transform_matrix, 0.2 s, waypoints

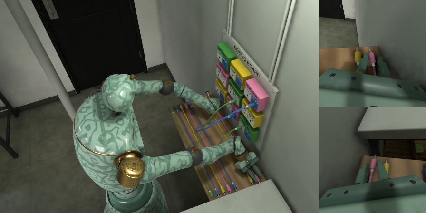R 672 -270 16, 30 -72 -62, -93 -37 -1, 27. L 658 316 17, 30 74 -60, 94 -33 7, 27. Camera 156 -826 1423, 9 65 -76, 96 -27 -11
right matrix: 0.226 -0.928 0.297 0.672 -0.579 -0.373 -0.725 -0.270 0.783 -0.008 -0.621 0.016; gripper: 0.027
left matrix: 0.142 0.942 0.303 0.658 0.592 -0.326 0.737 0.316 0.793 0.074 -0.604 0.017; gripper: 0.027

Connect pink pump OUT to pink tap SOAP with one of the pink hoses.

right matrix: 0.225 -0.927 0.299 0.672 -0.572 -0.374 -0.730 -0.270 0.789 -0.007 -0.614 0.016; gripper: 0.018
left matrix: 0.147 0.939 0.311 0.659 0.592 -0.335 0.733 0.316 0.792 0.076 -0.605 0.017; gripper: 0.016
